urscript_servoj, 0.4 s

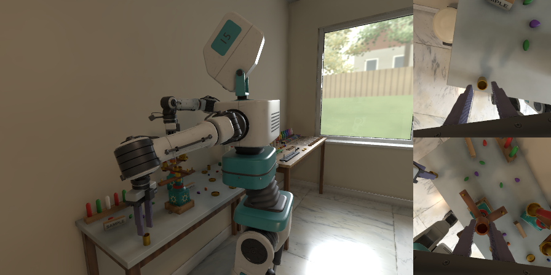R joints 103 3 -88 84 -78 93 -136, 413 58 275, 0 0 -100, 62 -78 0, 31. L joints 70 76 -92 121 75 -75 56, 349 337 66, 0 0 -100, 15 -99 0, 44. Torso joints 399. Base. Camera -227 881 528, 47 -87 -16, -88 -47 -4
servoj([1.7900, 0.0460, -1.5419, 1.4708, -1.3556, 1.6309, -2.3817]) # right
rq_move(193) # right
servoj([1.2173, 1.3184, -1.5971, 2.1079, 1.3007, -1.3036, 0.9778]) # left
rq_move(167) # left
set_torso([0.399])
set_base([0.000, 0.000, 0.0000])

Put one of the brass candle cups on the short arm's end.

servoj([1.7750, 0.0835, -1.5503, 1.5491, -1.3676, 1.6117, -2.3525]) # right
rq_move(254) # right
servoj([1.1738, 1.2949, -1.6161, 2.0754, 1.2597, -1.2556, 0.9835]) # left
set_base([0.000, 0.000, -0.0001])
